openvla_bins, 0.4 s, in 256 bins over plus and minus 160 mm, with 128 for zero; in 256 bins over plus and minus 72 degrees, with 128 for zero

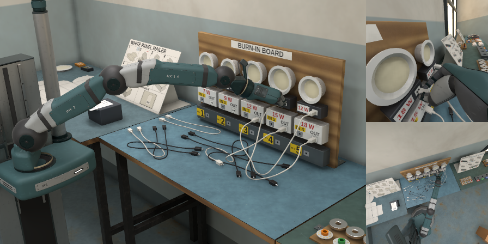R 336 -66 1690, 55 33 77, 74 24 -63, 2, tips 15 35 124, 16 59 126, 7 45 63. Base. Camera 802, -5 -92 -38

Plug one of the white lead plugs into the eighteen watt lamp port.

130 128 132 128 127 128 0 127 127 128 128 128 128 128 128 128 128 128 128
